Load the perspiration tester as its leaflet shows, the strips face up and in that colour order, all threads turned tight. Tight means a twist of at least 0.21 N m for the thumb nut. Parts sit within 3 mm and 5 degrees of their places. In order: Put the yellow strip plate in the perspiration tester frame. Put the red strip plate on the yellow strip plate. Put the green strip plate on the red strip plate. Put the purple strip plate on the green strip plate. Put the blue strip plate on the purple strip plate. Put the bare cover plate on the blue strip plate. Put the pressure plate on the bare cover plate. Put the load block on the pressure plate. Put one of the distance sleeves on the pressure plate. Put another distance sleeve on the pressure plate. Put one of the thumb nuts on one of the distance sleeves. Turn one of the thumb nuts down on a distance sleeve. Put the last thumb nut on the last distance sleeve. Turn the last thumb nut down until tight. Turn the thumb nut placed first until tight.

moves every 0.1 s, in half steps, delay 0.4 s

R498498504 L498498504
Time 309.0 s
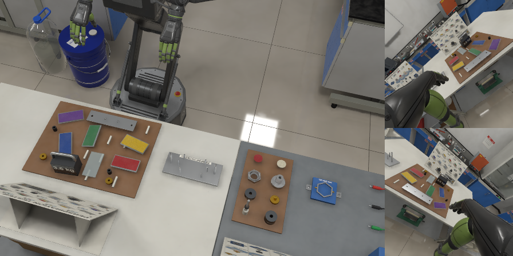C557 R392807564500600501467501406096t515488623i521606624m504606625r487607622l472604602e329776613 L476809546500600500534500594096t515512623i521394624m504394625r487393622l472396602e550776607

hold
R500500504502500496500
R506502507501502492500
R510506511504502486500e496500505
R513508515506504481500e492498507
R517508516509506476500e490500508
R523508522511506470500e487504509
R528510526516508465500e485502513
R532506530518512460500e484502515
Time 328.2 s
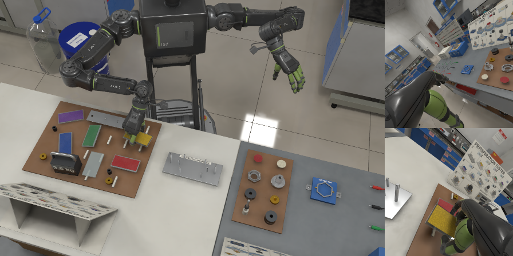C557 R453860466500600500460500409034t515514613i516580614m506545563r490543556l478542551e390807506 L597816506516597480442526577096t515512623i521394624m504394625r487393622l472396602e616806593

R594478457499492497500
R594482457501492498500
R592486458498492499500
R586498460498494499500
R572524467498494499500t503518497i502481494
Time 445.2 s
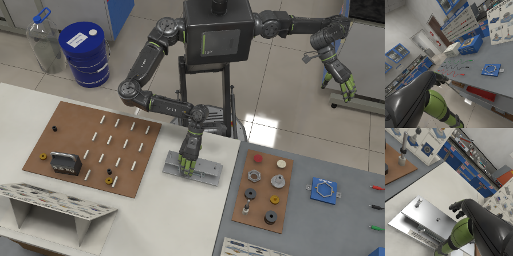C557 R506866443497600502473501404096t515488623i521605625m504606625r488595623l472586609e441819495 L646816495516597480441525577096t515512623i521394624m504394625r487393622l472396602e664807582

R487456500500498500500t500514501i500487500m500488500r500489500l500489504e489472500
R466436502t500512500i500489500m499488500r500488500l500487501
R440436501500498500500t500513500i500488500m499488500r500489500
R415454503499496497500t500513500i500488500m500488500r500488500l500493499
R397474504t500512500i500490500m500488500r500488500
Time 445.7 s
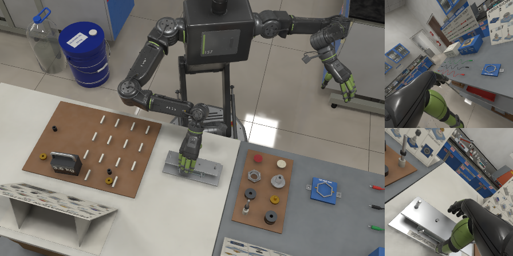C557 R505862442497600502473501404077t515499624i521590625m505595625r488593622l473590609e440816494 L646816495516597480441525577096t515512623i521394624m504394625r487393622l472396602e664807581

R391482503500496500500t500510500i500495500m500489500r500495500l500496500
R392484501500496500500t500502500i500496500m500495500r500495500e430480563
R392486501t500503500m500497500r500497500
R392486501500498500500i500497500
R391486503500496500500t501513498i500493499m500496499
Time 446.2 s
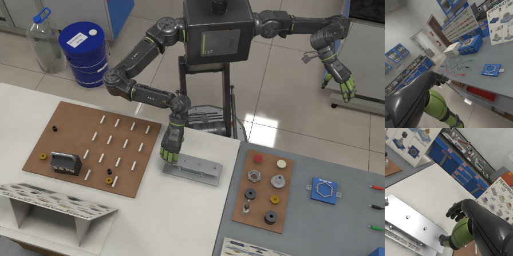C557 R486852442498600501475501403044t515517624i521574625m504577625r488576622l473578609e427811502 L646816495516597480441525577096t515512623i521394624m504394625r487393622l472396602e664807581

R393486504t500504499i500498499m500498499
R391484503499498497500t499499500i500502500m500501500
R394486502499496497500m500502501
R394486502
R392484501500498500500
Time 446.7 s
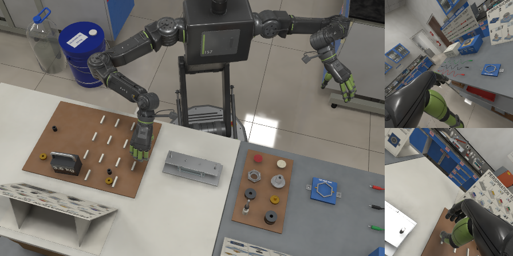C557 R457848442498600502479501402028t516526624i521568625m504571625r488573622l473575609e410807519 L646816495516597480441525577096t515512623i521394624m504394625r487393622l472396602e664807582

R393484504500496500500t500499500
R393484504
R394486502500498500500
R392486501498496499500
R394484502
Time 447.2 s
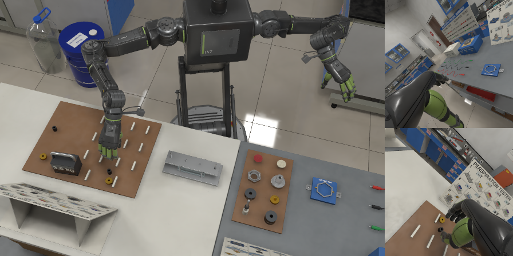C557 R428845442499600501481501402034t515522624i521571625m504573626r488573622l473575609e402804534 L645816495516597480441525577096t515512623i521394624m504394625r487393622l472396602e664807582

R394484502499498502500
R394484502499496502500
R400494503500496500500
R411506502e505498478
R436518502500498500500e506498483
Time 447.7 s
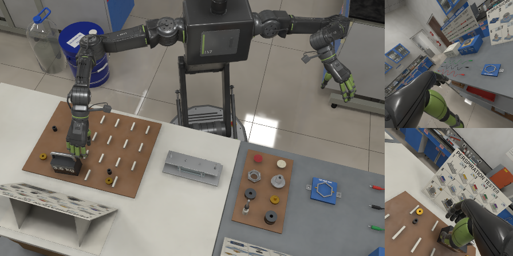C557 R399841441500600501484501401035t515522624i521571625m504573626r488573622l473575609e400802541 L645816495516597480441526577096t515512623i521394624m504394625r487393622l472396602e664807582

R469522501
R492518503
R501506503499500502500
hold
hold
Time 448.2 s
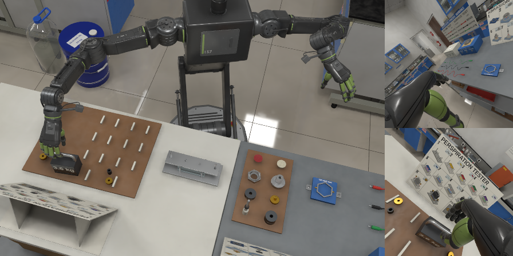C557 R376843441501600501487501401035t515522624i521571625m504573626r488573622l473575609e402802536 L645816495516597480442526577096t515512623i521394624m504394625r487393622l472396602e664807581

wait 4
R504498502
R504498500
hold
hold
hold
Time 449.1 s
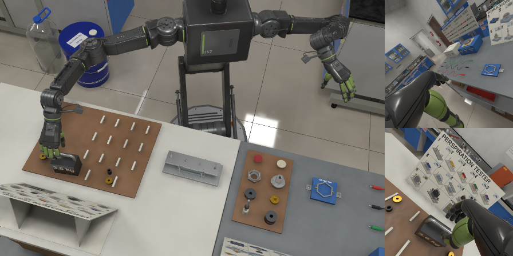C557 R376845441500600501487501401035t515522624i521571625m504573626r488573622l473575609e402803536 L645816495516597480441526577096t515512623i521394624m504394625r487393622l472396602e664807582

R501504503
R501514503500502500500
R501524503500504500500
R502532501498504499500
R500532500
R500528500500502500500
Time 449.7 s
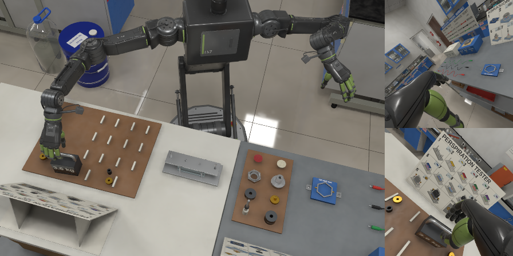C557 R376846441500600501487501401035t515522624i521571625m504573626r488573622l473575609e402803536 L645816495516597480441526577096t515512623i521394624m504394625r487393622l472396602e664807582

R502520501
R502512501
R501504503
hold
hold
